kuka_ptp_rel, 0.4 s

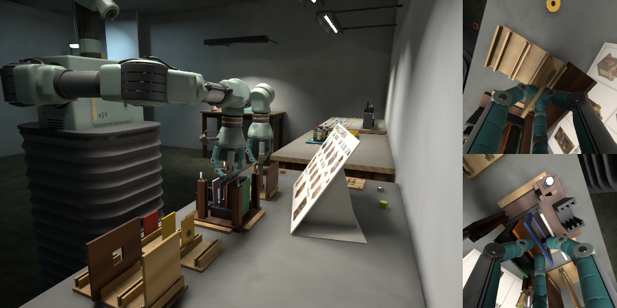R joints 91 -1 -96 80 -117 103 107, 473 83 131, -6 -1 -100, -51 86 2, 22, tips 0 -19 146, 17 9 146, -16 9 146. L joints 77 55 -77 103 -135 116 70, 484 315 122, 0 0 -100, 49 87 0, 1, tips 0 7 145, 11 -6 146, -5 -2 145. Torso joints 416. Base. Camera 855 -673 387, -43 88 -22, 90 44 1

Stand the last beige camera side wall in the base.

R: PTP_REL {A1 3.00, A2 7.89, A3 0.07, A4 5.76, A5 1.29, A6 1.26, A7 -2.84}
R: GRIP(28.1)
R: SET_thumb({thumb_x 0.0, thumb_y -3.0, thumb_z 0.0})
R: SET_index({index_x 2.2, index_y 2.3, index_z 0.1})
R: SET_middle({middle_x -3.0, middle_y 2.1, middle_z 0.2})
L: PTP_REL {A1 8.82, A2 -2.62, A3 -2.62, A4 0.41, A5 3.06, A6 5.39, A7 -12.53}
L: GRIP(15.6)
